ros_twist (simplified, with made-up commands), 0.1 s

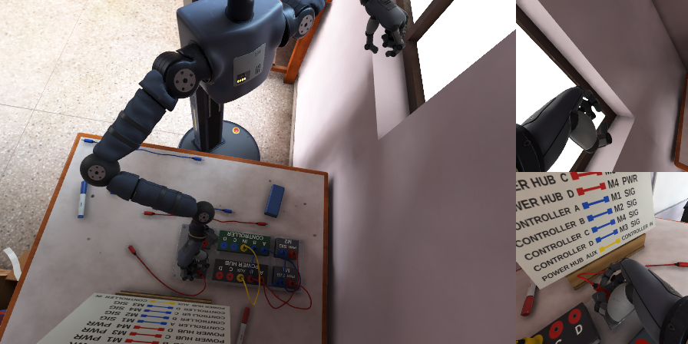R 524 -480 56, 71 -5 -70, -8 -100 -1, 2, tips 17 34 106, 20 58 108, 7 45 62, -10 43 55, -22 42 50. L 387 212 537, 50 0 -87, -87 0 -50, 12, tips 17 -28 106, 17 -66 108, 6 -43 74, -10 -40 66, -21 -39 60. Base. Camera 552 -450 1044, -19 34 -92, 62 77 16

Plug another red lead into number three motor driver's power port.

right_twist: {linear: {x: 0.000, y: 0.000, z: 0.000}, angular: {x: 0.00, y: 0.00, z: 0.00}}
right_gripper: {position: 0.000}
right_thumb: {thumb_x: 0.000, thumb_y: 0.000, thumb_z: 0.000}
right_index: {index_x: 0.000, index_y: 0.000, index_z: 0.000}
right_middle: {middle_x: 0.000, middle_y: 0.000, middle_z: 0.000}
right_ring: {ring_x: 0.000, ring_y: 0.000, ring_z: 0.000}
right_little: {little_x: 0.000, little_y: 0.000, little_z: 0.000}
left_twist: {linear: {x: 0.000, y: 0.000, z: 0.000}, angular: {x: 0.00, y: 0.00, z: 0.00}}
left_gripper: {position: 0.012}
left_thumb: {thumb_x: 0.000, thumb_y: 0.000, thumb_z: 0.000}
left_index: {index_x: 0.000, index_y: 0.000, index_z: 0.000}
left_middle: {middle_x: 0.000, middle_y: 0.000, middle_z: 0.000}
left_ring: {ring_x: 0.000, ring_y: 0.000, ring_z: 0.000}
left_little: {little_x: 0.000, little_y: 0.000, little_z: 0.000}
cmd_vel: {linear: {x: 0.000, y: 0.000}, angular: {z: 0.00}}
